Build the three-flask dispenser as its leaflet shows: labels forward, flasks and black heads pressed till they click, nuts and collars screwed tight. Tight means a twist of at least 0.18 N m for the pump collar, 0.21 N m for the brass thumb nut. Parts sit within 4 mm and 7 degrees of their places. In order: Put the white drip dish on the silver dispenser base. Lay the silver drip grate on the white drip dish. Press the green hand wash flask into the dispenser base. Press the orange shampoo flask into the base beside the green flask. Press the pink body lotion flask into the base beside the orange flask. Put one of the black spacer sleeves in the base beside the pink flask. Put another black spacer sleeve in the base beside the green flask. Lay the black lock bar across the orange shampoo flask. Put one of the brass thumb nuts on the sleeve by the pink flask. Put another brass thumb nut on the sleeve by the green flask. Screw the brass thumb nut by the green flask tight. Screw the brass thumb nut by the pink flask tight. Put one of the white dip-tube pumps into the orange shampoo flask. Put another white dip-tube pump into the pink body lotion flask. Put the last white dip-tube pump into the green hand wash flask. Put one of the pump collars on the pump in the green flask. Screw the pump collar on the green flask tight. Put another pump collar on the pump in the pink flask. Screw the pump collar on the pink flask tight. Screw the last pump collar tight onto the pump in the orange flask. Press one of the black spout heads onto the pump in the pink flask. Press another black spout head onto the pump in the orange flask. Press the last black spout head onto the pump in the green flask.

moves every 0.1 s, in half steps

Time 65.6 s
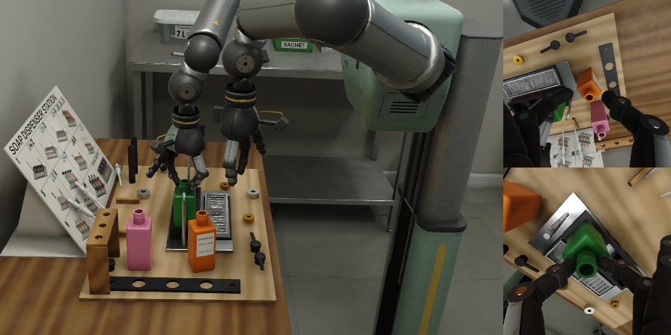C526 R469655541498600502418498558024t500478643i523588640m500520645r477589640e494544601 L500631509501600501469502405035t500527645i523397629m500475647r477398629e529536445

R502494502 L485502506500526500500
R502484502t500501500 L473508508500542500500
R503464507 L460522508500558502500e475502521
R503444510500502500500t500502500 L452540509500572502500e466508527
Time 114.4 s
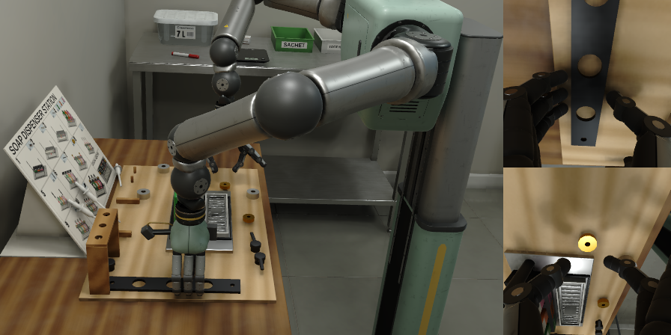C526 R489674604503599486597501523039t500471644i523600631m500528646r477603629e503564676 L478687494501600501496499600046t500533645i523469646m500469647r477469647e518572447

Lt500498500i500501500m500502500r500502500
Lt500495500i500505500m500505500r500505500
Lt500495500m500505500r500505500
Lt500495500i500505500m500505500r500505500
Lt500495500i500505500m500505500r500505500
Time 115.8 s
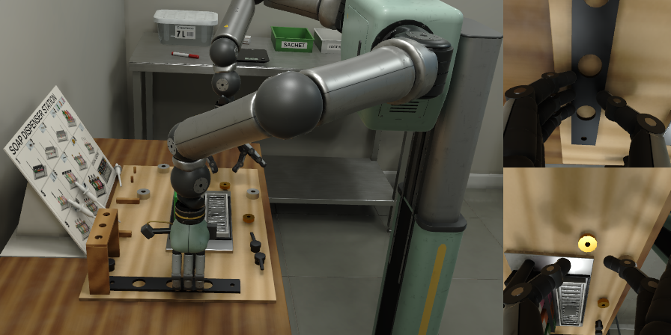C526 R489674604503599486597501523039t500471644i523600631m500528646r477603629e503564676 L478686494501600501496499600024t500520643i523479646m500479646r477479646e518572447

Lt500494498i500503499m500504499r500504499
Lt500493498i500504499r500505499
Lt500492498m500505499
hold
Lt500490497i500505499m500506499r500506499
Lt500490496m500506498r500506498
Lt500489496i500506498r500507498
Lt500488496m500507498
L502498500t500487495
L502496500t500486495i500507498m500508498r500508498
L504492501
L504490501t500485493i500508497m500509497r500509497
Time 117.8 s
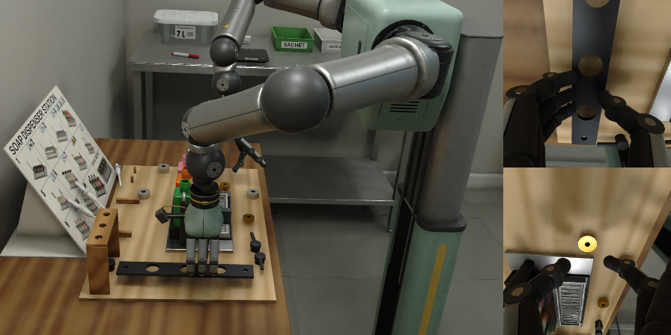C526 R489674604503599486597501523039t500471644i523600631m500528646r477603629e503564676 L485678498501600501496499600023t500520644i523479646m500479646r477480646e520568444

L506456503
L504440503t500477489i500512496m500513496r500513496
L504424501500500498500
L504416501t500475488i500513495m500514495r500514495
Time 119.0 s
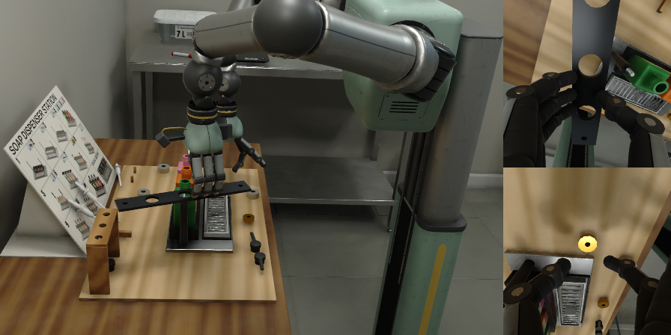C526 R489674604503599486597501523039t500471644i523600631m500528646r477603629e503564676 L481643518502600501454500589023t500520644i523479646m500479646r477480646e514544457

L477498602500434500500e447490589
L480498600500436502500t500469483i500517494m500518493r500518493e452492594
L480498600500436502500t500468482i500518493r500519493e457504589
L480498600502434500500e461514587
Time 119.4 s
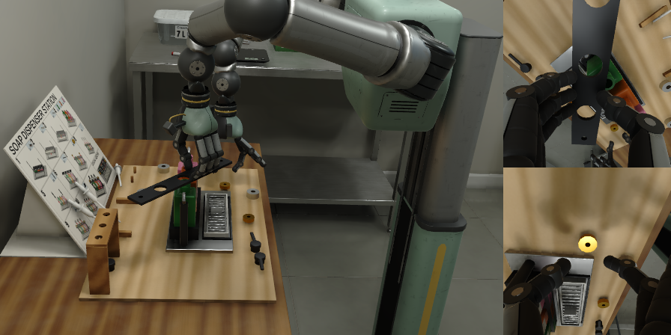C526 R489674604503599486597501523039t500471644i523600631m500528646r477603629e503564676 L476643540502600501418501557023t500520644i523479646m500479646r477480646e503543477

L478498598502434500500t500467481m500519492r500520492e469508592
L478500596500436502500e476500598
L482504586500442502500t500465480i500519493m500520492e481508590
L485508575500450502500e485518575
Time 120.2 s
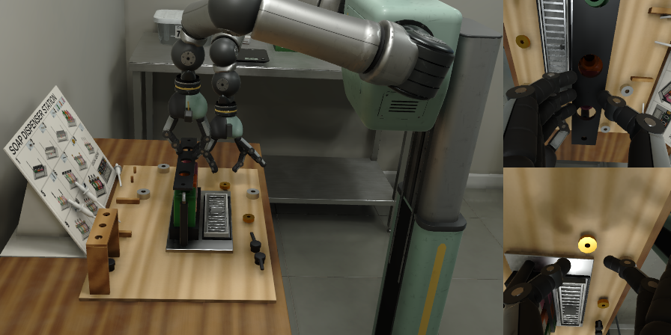C526 R489674605503599486597501523039t500471644i523600631m500528646r477603629e503564676 L469646569502600501400502495023t500520644i523479646m500479646r477479646e496548504

Lt500462476i500522491m500523491r500523491
hold
Lt500461474m500523490r500524490
hold
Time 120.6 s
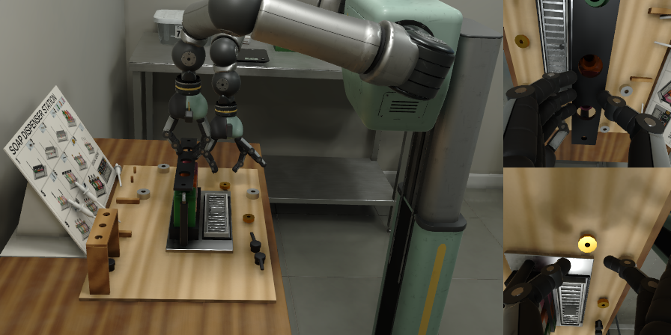C526 R489674605503599486597501523039t500471644i523600631m500528646r477603629e503564676 L470646569502600501400502495023t500520644i523479646m500479646r477479646e496548504

L503498494t500460473i500523490m500524489
hold
hold
hold
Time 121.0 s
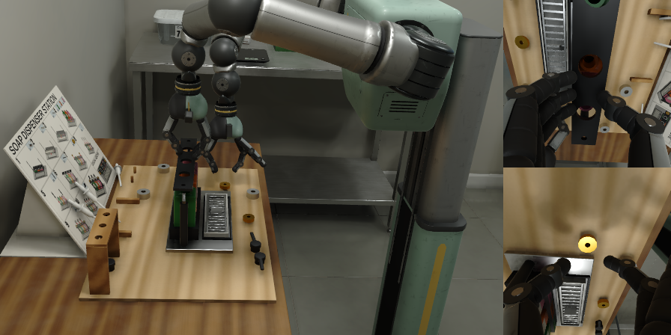C526 R489674605503599486597501523039t500471644i523600631m500528646r477603629e503564676 L469646569502600501400502495023t500520644i523479646m500479646r477479646e496548504

L502498498
hold
L502502498
L502504498
L504510499
L504514499
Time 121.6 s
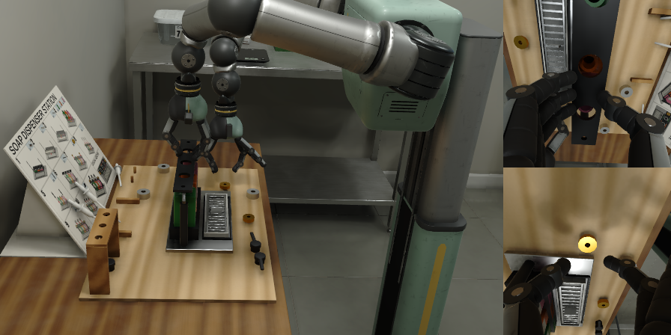C526 R489674605503599486597501523039t500471644i523600631m500528646r477603629e503564676 L470648569502600501400502495023t500520644i523479646m500479646r477479646e496549504

L504516499500498500500
L502516498
L502514498
L503508496
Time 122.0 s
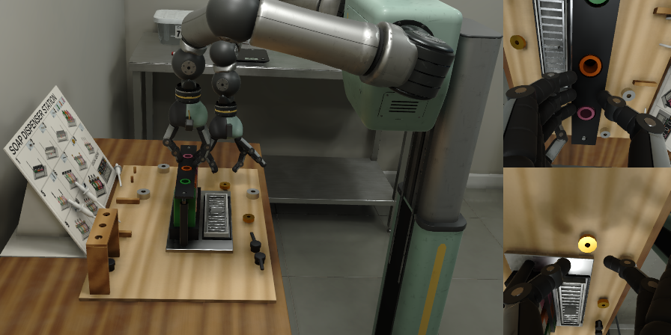C526 R489674605503599486597501523039t500471644i523600631m500528646r477603629e503564676 L470652569502600501400502494023t500520644i523479646m500479646r477479646e495552505

L503504496
hold
hold
hold
L502500498
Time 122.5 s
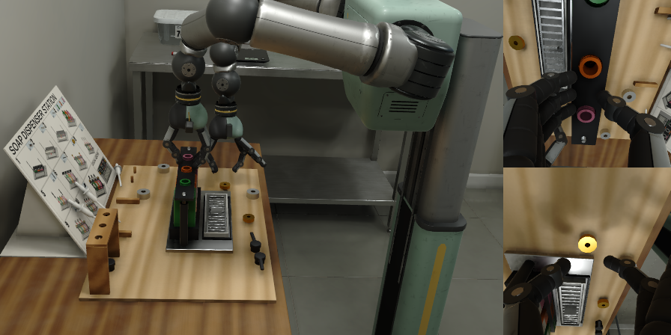C526 R489674605503599486597501523039t500471644i523600631m500528646r477603629e503564676 L470653569502600501400502494023t500520644i523479646m500479646r477479646e495552504

L503504496
L503512496
L503516496502500500500
L503512496
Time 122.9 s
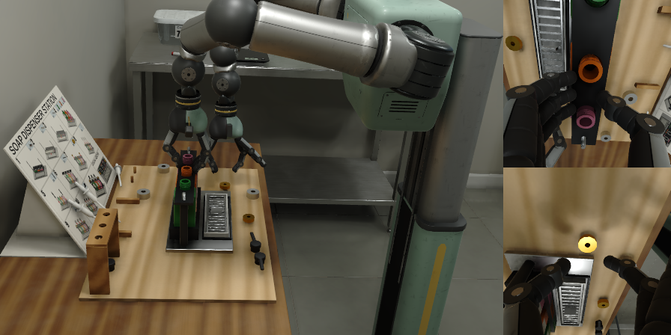C526 R489674605503599486597501523039t500471644i523600631m500528646r477603629e503564676 L470656569502600502400502494023t500520644i523479646m500479646r477479646e495554504

L503508496
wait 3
Lt500463477i500521492m500522491r500522491
Lt500480490i500509496m500509496r500509496
Lt500504500i500495500m500495500r500495500
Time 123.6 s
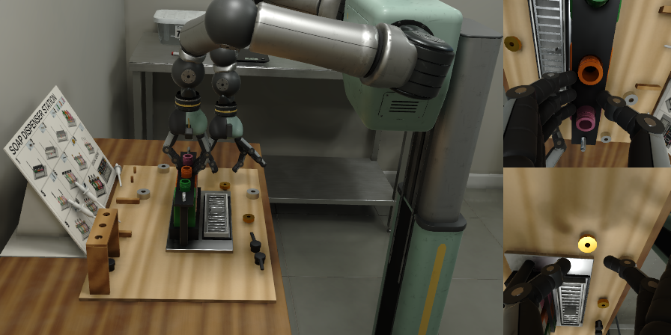C526 R489674605503599486597501523039t500471644i523600631m500528646r477603629e503564676 L470656569502600502400502494023t500520644i523479646m500479646r477479646e495554504

Lt500513501i500490500m500489500r500489500
L504500499t500516502i500489501m500488501r500488501
Lt500512502i500492501m500492501
Lt500505500i500497500m500497500r500497500
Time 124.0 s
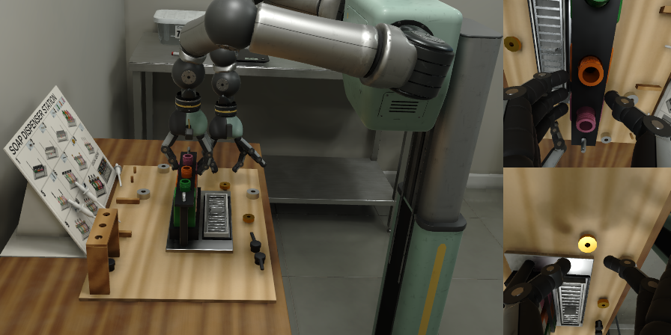C526 R489674605503599486597501523039t500471644i523600631m500528646r477603629e503564676 L470656569502600502400502494046t500532645i523469647m500468647r477468647e495555504

Lt500501500
Lm500501500r500501500
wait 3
Lt500502501i500496501m500498501r500496501
Lt500513504i500482503m500487503r500484502
Lt500524504i500459500m500473503r500457498
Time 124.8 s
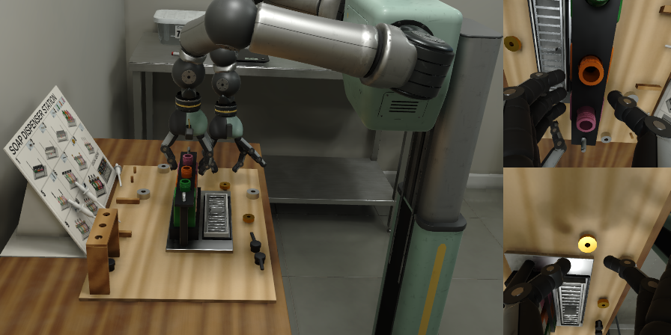C526 R489674605503599486597501523039t500471644i523600631m500528646r477603629e503564676 L470656569502600502400502494054t500537646i523462648m500465648r477463648e495555504

Lt500533501i500446490m500464500r500445489
Lt500529498i500455485m500470497r500455486
Lt500522496i500475487m500483496r500474487
Li500487491r500485490
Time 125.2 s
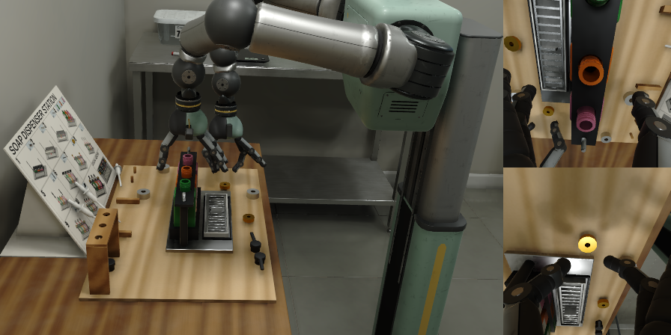C526 R489674605503599486597501523039t500471644i523600631m500528646r477603629e503564676 L470656569502600502400502494124t500569647i523407637m500428648r477407637e495555504

Li500490492r500491492
Lr500494495
R502498498502498500500 L502492498
R502498498506494503500 L502482498
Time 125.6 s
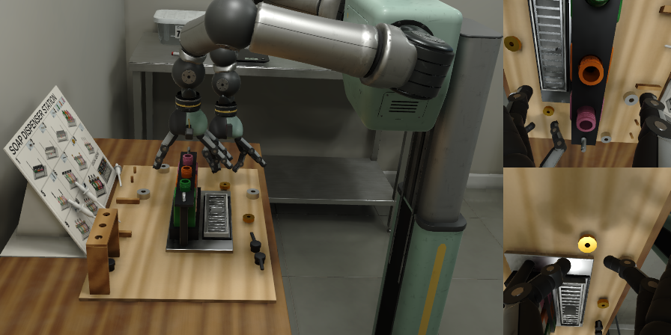C526 R489674605503599487597501524039t500471644i523600631m500528646r477603629e503564676 L470656569502600502400502494126t500576645i523398630m500426647r477398629e495554504

R503498496509488505500 L507468497500502498500
R503498494515480506500 L513458496500506498500
R503498494518478505500 L531462492500514500500t500496500m500504500
R503498494514484504500 L556478490500526502500t500493500m500507500
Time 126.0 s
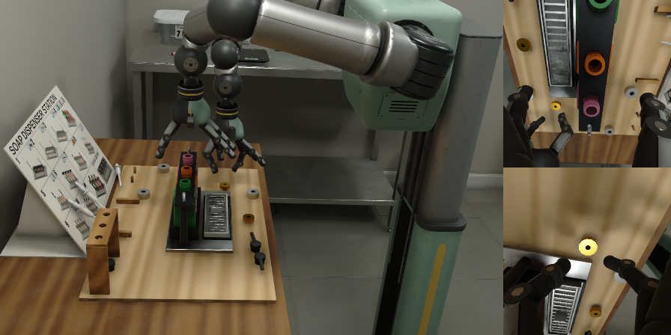C526 R489674604500600496593501536039t500471644i523600631m500528646r477603629e498562668 L473648568502600502400502500126t500575645i523398629m500427647r477398629e496550502

R505498497508492503500 L583492486500540500500t500490500m500509500
L605498485500554500500t500490499m500510499e507480477
R502498500 L615510484500558500500t500491499m500510499e507486483
L615528484500558500500t500492500m500504500e501502494
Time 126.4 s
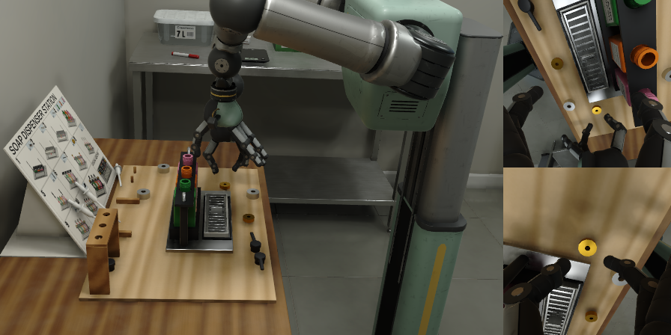C526 R490674604499600500592501539039t500471644i523600631m500528646r477603629e497562665 L494648565502600502407501536105t500563645i523398629m500440646r477398629e497546497

L593552485500546500500t500494500m500504500
L568578488500534500500t500499501m500510501
L540588492500520500500t500484502i500503503m500536498r500503502
L517584494t500502499i500500499m500501500r500500499
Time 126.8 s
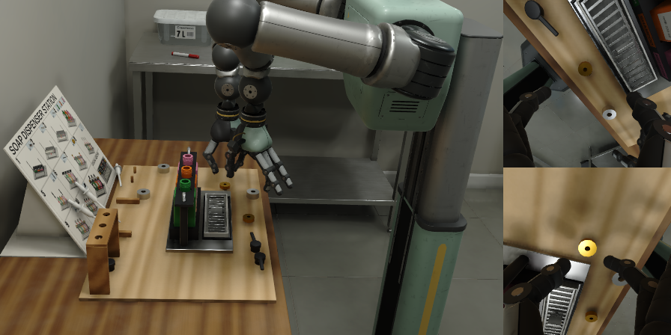C526 R490674604499600500592501539039t500471644i523600631m500528646r477603629e497562665 L509663562502600502419500559084t500557646i523398630m500455647r477399630e495554499

L507568497500502500500t500501498i500499499r500499499
L504544499t500498498m500489500
L504524499500500500500t500498499i500499499m500495499
Lt500500499m500496500
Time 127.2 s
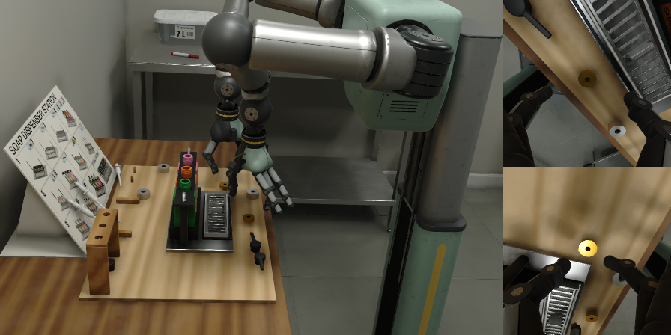C526 R490674604499600500592501539039t500471644i523600631m500528646r477603629e497562665 L510674562502600501420501560087t500554645i523397629m500450647r477397629e494563501

Lt500502500m500496500
L500498498
hold
R502498498
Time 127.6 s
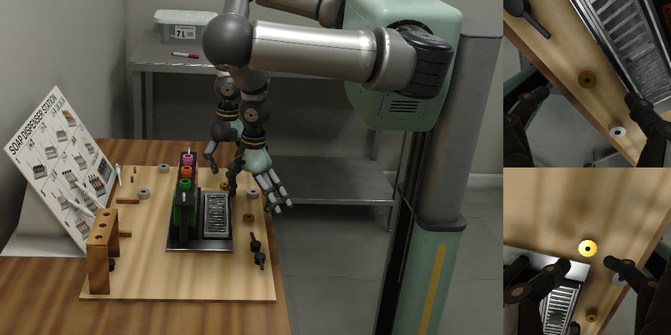C526 R490674604499600500592501539039t500471644i523600631m500528646r477603629e497562666 L510674562502600501420501560092t500556645i523398629m500446647r477397629e494563501

hold
R503498496
hold
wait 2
R504506499 Lt500494500m500503500
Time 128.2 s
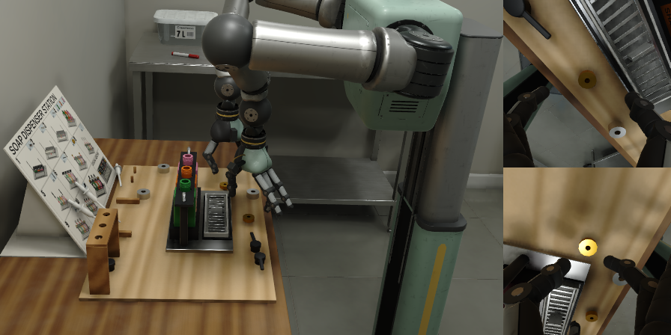C526 R490674604499600500592501539039t500471644i523600631m500528646r477603629e497562665 L510674562502600501420501560093t500556645i523398629m500446647r477397629e494563501

R504518499 Lt500491500m500506500
R502530498 Lt500488500m500509500
R502536498 Lt500491500m500511500
R502536498e496536497 Lt500494500m500511500
